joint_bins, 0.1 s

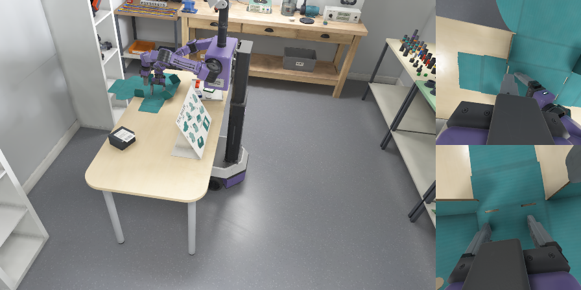R joints 69 22 90 79 -71 -65 -24, 516 34 20, -2 48 -88, 100 5 0, 80. L joints 111 14 50 79 -46 -71 75, 581 80 127, 11 1 -99, 5 -100 0, 0. Torso joints 707. Base. Camera -256 1955 1315, 11 -74 -66, -98 -19 6

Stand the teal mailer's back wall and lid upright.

128 128 128 128 128 128 128 217 118 121 130 106 127 128 118 0 128 128 128 128
